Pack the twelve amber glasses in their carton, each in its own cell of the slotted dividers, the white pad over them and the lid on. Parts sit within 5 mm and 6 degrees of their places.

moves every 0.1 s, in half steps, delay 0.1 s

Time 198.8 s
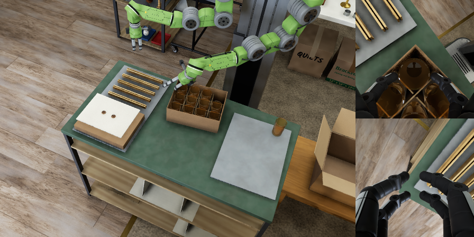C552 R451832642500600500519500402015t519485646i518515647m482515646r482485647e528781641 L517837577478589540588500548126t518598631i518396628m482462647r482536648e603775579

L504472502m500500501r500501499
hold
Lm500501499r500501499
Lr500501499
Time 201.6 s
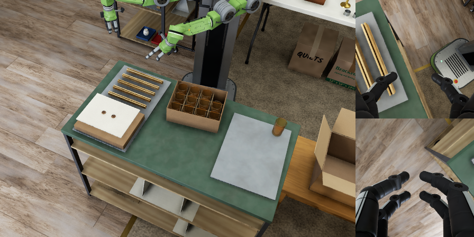C552 R410832679500600500539500408015t519485646i518515647m482515646r482485647e485781694 L488833629470589535576500565126t518598631i518396628m482462647r482537647e572773649

hold
hold
hold
hold
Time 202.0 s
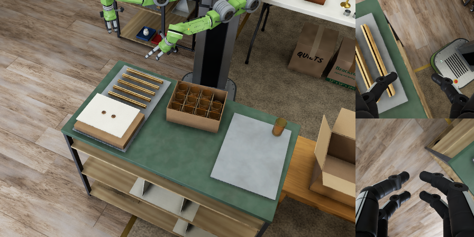C552 R410833680500600500539500408015t519485646i518515647m482515646r482485647e485781695 L488833630470589535576500565126t518598631i518396628m482462647r482537647e572773650

L523496487500494500500
L544494473500486500500
L566494455500478500500
L583492444500472500500
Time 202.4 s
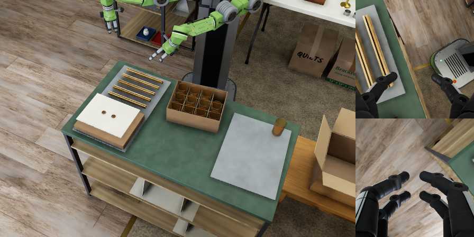C552 R410833680500600500539500408015t519485646i518515647m482515646r482485647e485781695 L496833624467589532569500572126t518598631i518396628m482462647r482537647e579776650

L591492439500470500500
L592494436499470498500
L589494435499470498500
L589494438501470497500
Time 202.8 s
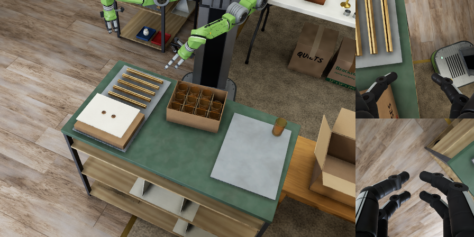C552 R410832680500600500539500408015t519485646i518515647m482515646r482485647e485781695 L513831611461589524553501585126t518598631i518396628m482462647r482537647e590778651

L589494438501470497500
L590494437499470498500
L590496437499470498500
L590496437500470500500
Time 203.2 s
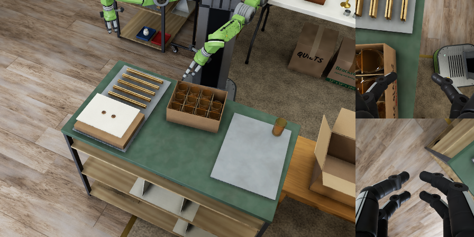C552 R410832680500600500539500408015t519485646i518515647m482515646r482485647e485781695 L532830597457589514532500595126t518598631i518396628m482462647r482537647e600778652

L590498437499470498500e529506493
L590498437499472498500e525504490
L590498437499470498500e524500486
L587496436499470498500e523498484
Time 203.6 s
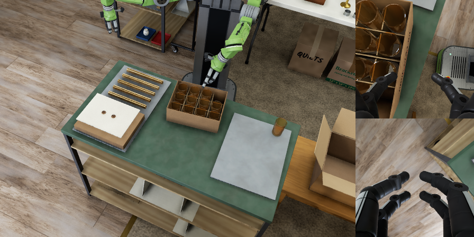C552 R410832680500600500539500408015t519485646i518515647m482515646r482485647e485781695 L554830580455589503507500600126t518598631i518396628m482462647r482537647e609779651

L589498438499470498500e521500481
L590500437499470498500e522500478
Re500500500 L590500437499470498500e521498474
L590500437501468497500
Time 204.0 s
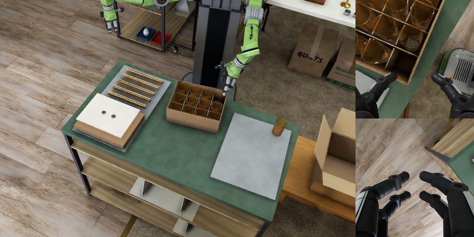C552 R410832680500600500539500408015t519485646i518515647m482515646r482485647e485781695 L571830568456590495487500599126t518598631i518396628m482462647r482537647e612779648

L589500438499468498500
L589500438499470498500
L589500438499470498500
L587500436499470498500
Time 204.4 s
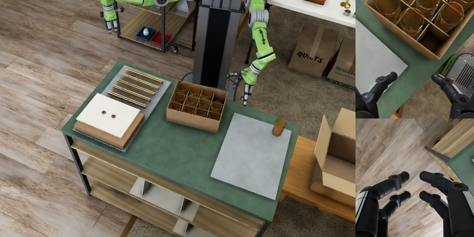C552 R410832680500600500539500408015t519485646i518515647m482515646r482485647e485781695 L591830553459590485465499594126t518598631i518396628m482462647r482537647e617777641

L589502438499470498500
L589502435499468498500
L587502436498468497500
L587502436498470497500
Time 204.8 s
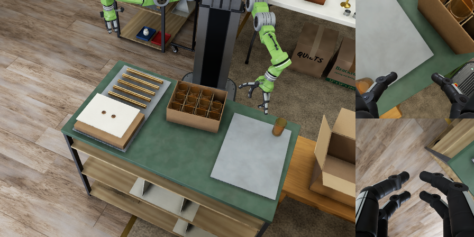C552 R410832680500600500539500408015t519485646i518515647m482515646r482485647e485781695 L612831537465590476442499581126t518598631i518396628m482462647r482537647e625774629

L587504436499470498500
L587504436497468499500
L587504436497468499500
L582504440499470498500
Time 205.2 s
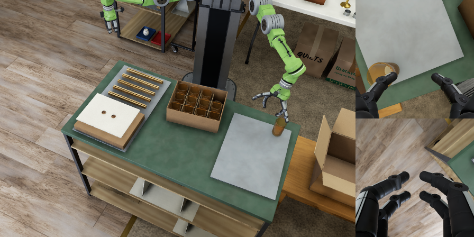C552 R410832680500600500539500408015t519485646i518515647m482515646r482485647e485781695 L629832524470590469427499568126t518598631i518396628m482462647r482537647e631770620

L568502450498476497500
L550500464498482497500
L525500483
L507498496
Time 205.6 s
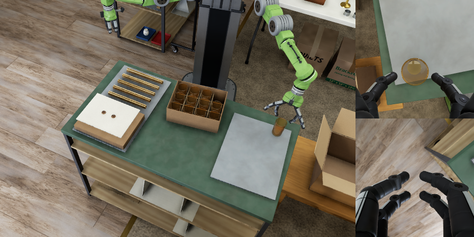C552 R410832679500600500539500408015t519485646i518515647m482515646r482485647e485781695 L643833514476591465417499555126t518598631i518396628m482462647r482537647e638763610

hold
hold
hold
hold
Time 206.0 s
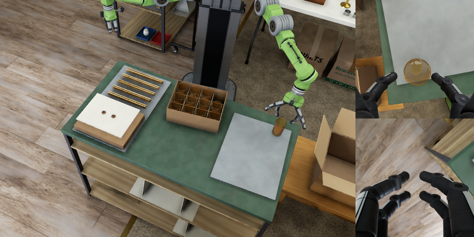C552 R410832680500600500539500408015t519485646i518515647m482515646r482485647e485781695 L643833514477591465417500555126t518598631i518396628m482462647r482537647e638763610

L498498501500498500500
L497500502
hold
hold
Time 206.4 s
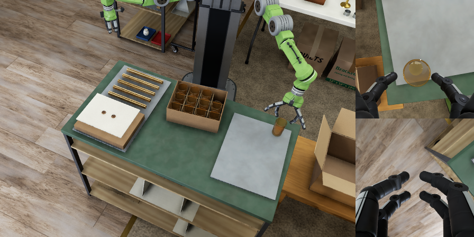C552 R410832680500600500539500408015t519485646i518515647m482515646r482485647e485781695 L643833514477591465416500555126t518598631i518396628m482462647r482537647e638763610

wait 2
L496498505
L494500509
L496510508
L498518504
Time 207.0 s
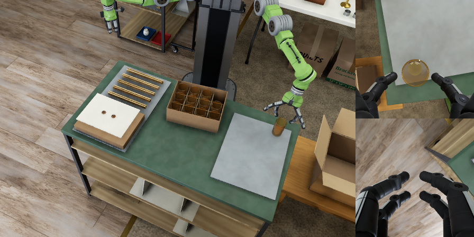C552 R410832680500600500539500408015t519485646i518515647m482515646r482485647e485781695 L642834515477591465416500555126t518598631i518396628m482462647r482537647e637764611

L501526502
L501530502
L502530503
L501524502498500501500
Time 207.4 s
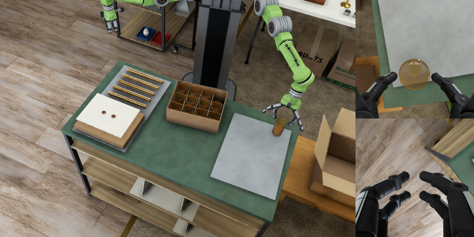C552 R410832680500600500539500408015t519485646i518515647m482515646r482485647e485781695 L642839515477591465416500555126t518598631i518396628m482462647r482537647e637766610

L501512504
L501502504
hold
hold
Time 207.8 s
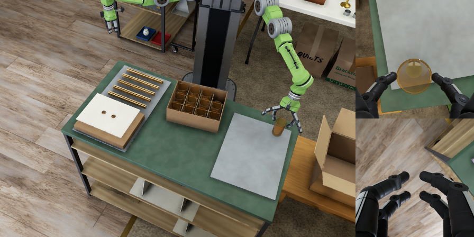C552 R410832680500600500539500408015t519485646i518515647m482515646r482485647e485781695 L642842515476590464416500555126t518598631i518396628m482462647r482537647e638767610

Lm500508500r500490500
Lm500515500r500486500
Lm500515500r500487500
Lm500516498r500484498
Lm500516497
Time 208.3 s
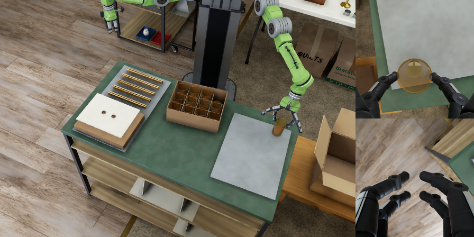C552 R410832680500600500539500408015t519485646i518515647m482515646r482485647e485781695 L642842515477590464416500555126t518598631i518396628m482466648r482534648e638767610

Lm500516497
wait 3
L501480502e498502501
L501456502500502500500e499502506
Re499498498 L500426500500514500500e504496499
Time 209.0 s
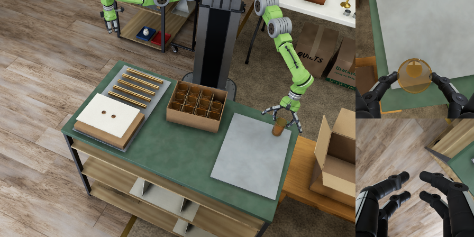C552 R410832679500600500539500408015t519485646i518515647m482515646r482485647e485781695 L642840515477591465416500555126t518598631i518396628m482466648r482534648e637767611

L498410504500528500500e508474490
L497406507500534500500e514452481
L496412508501538502500e512440478
L483428514501540502500e507456481
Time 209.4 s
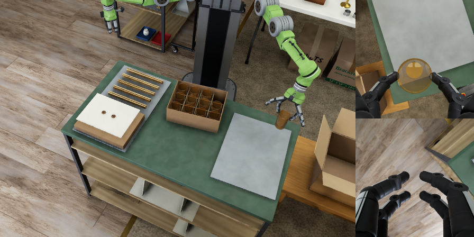C552 R410832680500600500539500408015t519485646i518515647m482515646r482485647e485780695 L641822515470591470429500571126t518598631i518396628m482466648r482534648e639760608

L468442521501540502500e493478490
L456460527500540500500e489492495
L451476531500538500500
L449488532501538502500
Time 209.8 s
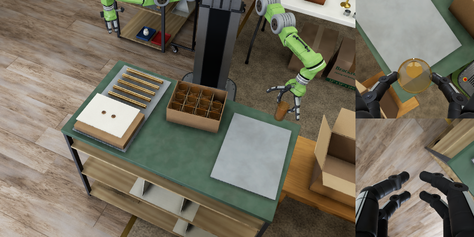C552 R410832679500600500539500408015t519485646i518515647m482515646r482485647e485780695 L635812519463590478450500586126t518598631i518396628m482466648r482534648e638758608

L452494532501540502500
L455496530501540502500
L457498529501540502500
L458498528501540502500
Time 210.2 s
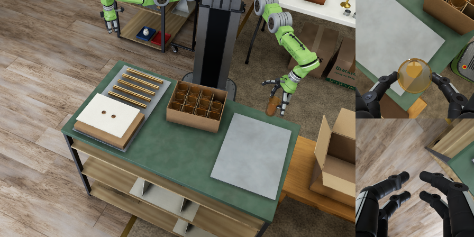C552 R410832680500600500539500408015t519485646i518515647m482515646r482485647e485780695 L624811526458590490477500597126t518598631i518396628m482466648r482534648e634757608

L462498526501538502500
L462496526500538500500
L465496526500538500500
Re499498498 L466498528501538502500e481496486
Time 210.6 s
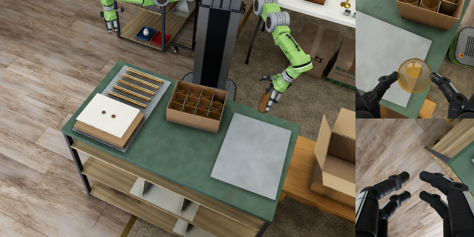C552 R410832679500600500539500408015t519485646i518515647m482515646r482485647e485780695 L615810531457590502506500600126t518598631i518396628m482466648r482534648e631756606

Re499496498 L466498525501538502500e481504486
Re499496498 L470498523500538500500e478500486
L470500523500538500500
L470498523500538500500
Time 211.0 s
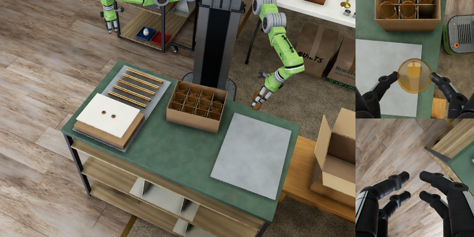C552 R410832679500600500539500408015t519485646i518515647m482515646r482485647e485780695 L607811537460590516538500592126t518598631i518396628m482466648r482534648e625755604

L471498525502538499500
L472498523502538499500
L474500522501538502500
L473500521501538502500
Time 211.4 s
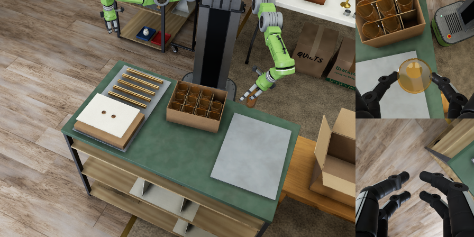C552 R410832680500600500539500408015t519485646i518515647m482515646r482485647e485780695 L601811542467590528563499577126t518598631i518396628m482466648r482534648e620752601

L473498521500538500500
L474498522500538500500
L476500521500536500500
L477500520500536500500
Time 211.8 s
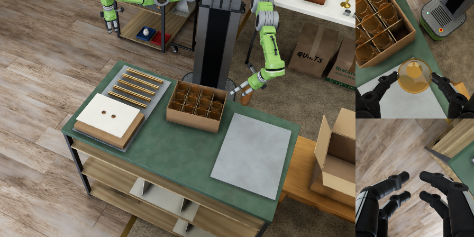C552 R410832679500600500539500408015t519485646i518515647m482515646r482485647e485780695 L595811545474590536581500559126t518598631i518396628m482466648r482534648e615750600

L477500520500538500500
L479498519500538500500
L477500520500538500500
L479500519500538500500
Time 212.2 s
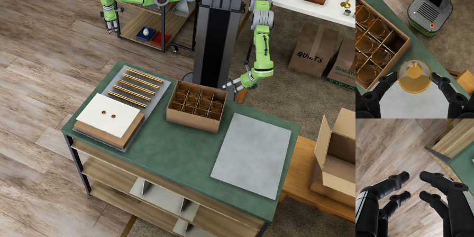C552 R410832680500600500539500408015t519485646i518515647m482515646r482485647e485780695 L590812549486590542594500533126t518598631i518396628m482466648r482534648e609749599

L479500519500538500500
L479500519500538500500
L481500518500538500500
L481500518500538500500
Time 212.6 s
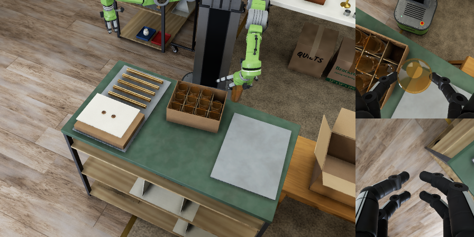C552 R410832680500600500539500408015t519485646i518515647m482515646r482485647e485780695 L585813553500590544600500501126t518598631i518396628m482466648r482534648e601749600

L481500518500538500500
L482500519500536500500
L483500518500536500500
L482500517500538500500
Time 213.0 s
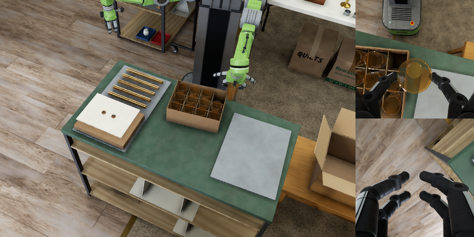C552 R410832680500600500539500408015t519485646i518515647m482515646r482485647e485780695 L580813556513590543596500472126t518598631i518396628m482466648r482534648e595750603

L482500517502538499500
L482500517502538499500
L483500514500538500500
L484502516500538500500
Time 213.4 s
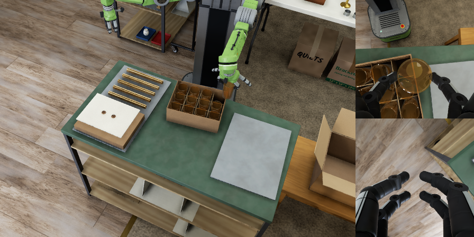C552 R410832680500600500539500408015t519485646i518515647m482515646r482485647e485780695 L576814558525589538584500446126t518598631i518396628m482466648r482534648e589751607

L486500514500534500500
L492498510500522500500
L499498506
hold
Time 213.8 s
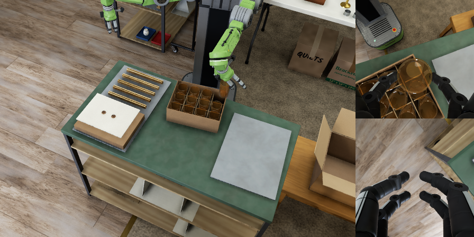C552 R410832680500600500539500408015t519485646i518515647m482515646r482485647e485780695 L573814560532589532571500430126t518598631i518396628m482466648r482534648e586753610

hold
hold
hold
L503496505
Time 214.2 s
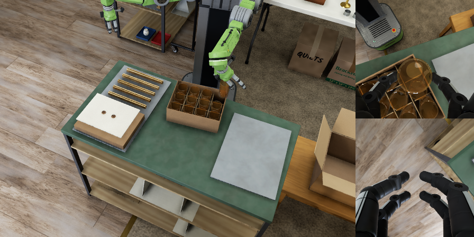C552 R410832679500600500539500408015t519485646i518515647m482515646r482485647e485780695 L573814560532589532571500429126t518598631i518396628m482466648r482534648e586753610

L506496506
hold
hold
hold
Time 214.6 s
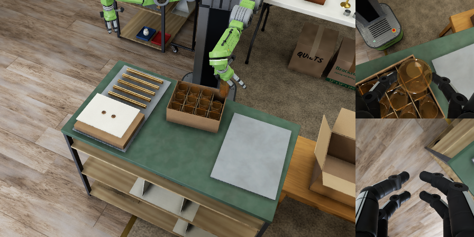C552 R410832680500600500539500408015t519485646i518515647m482515646r482485647e485780695 L574814560532589532571500429126t518598631i518396628m482466648r482534648e586753610

hold
Re499490498 L494498509498516501500
L485500513500532500500
L483500514500538500500
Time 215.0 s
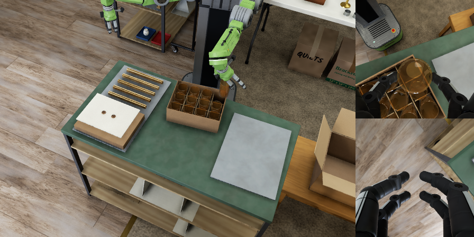C552 R410832679500600500539500408015t519485646i518515647m482515646r482485647e485778695 L572814561534589529565500424126t518598631i518396628m482466648r482534648e585754613

L486500514500536500500
L492498510500522500500
hold
hold
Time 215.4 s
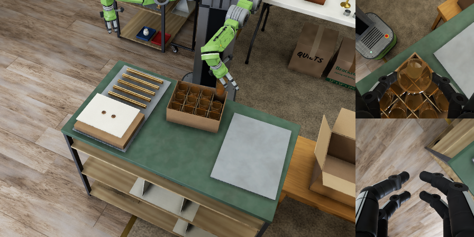C552 R410833680500600500539500408015t519485646i518515647m482515646r482485647e485778695 L569814562540589522548500412126t518598631i518396628m482466648r482534648e583757616

hold
hold
hold
L501508502
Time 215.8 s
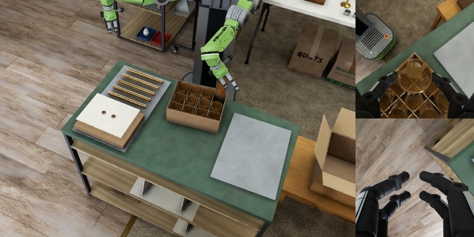C552 R410832679500600500539500408015t519485646i518515647m482515646r482485647e485779695 L570814562540589522548500412126t518598631i518396628m482466648r482534648e583757616

L501522502e499510498
Re499496498 L503534501e498518497
L503546501
L504556502
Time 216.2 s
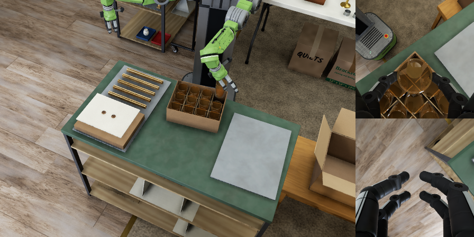C552 R410833680500600500539500408015t519485646i518515647m482515646r482485647e485778695 L569821562540589522548500412126t518598631i518396628m482466648r482534648e583762615

L502560503
L502558503e500522500
L502550503
L502542503
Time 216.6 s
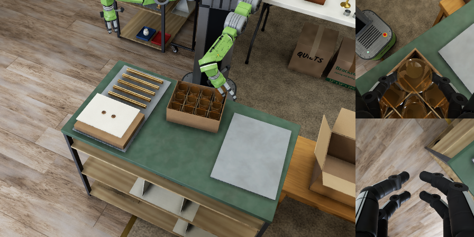C552 R410832680500600500539500408015t519485646i518515647m482515646r482485647e485778695 L569834562540589522548500412126t518598631i518396628m482466648r482534648e582767615

L503530501
L503516501
hold
hold
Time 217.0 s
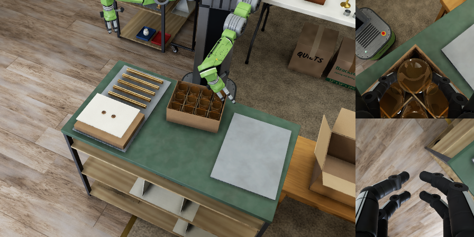C552 R410832680500600500539500408015t519485646i518515647m482515646r482485647e485778695 L569840562540589522548500412126t518598631i518396628m482466648r482534648e582769614

L502496503498500501500
hold
hold
L503504505
